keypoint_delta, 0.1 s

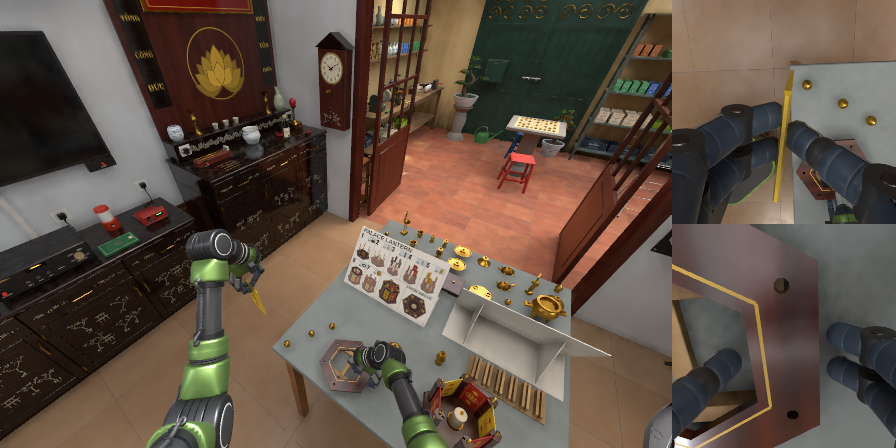R 101 1014 409, 1 100 0, 83 0 -56, 51, tips 0 -34 145, 12 34 147, -12 34 147. L -258 625 505, -11 99 9, 69 1 73, 0, tips 0 8 145, 12 -8 146, -12 -8 146. Base. Head -6 38. Camera 1841, 0 62 79, 100 0 0

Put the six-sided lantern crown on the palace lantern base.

R500500500506500496494500504t500505500i500495500m500495500 L500500500t500488494i500514493m500514493 B500500500
